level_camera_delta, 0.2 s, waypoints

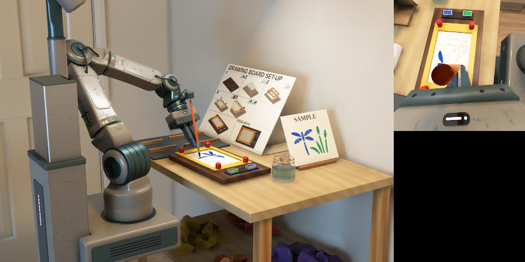R -12 561 1965, 43 81 -40, -70 1 -72, 6. Base. Camera 631, 0 25 97, 100 1 0

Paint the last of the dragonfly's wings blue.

R501495499501500501494 B500500500
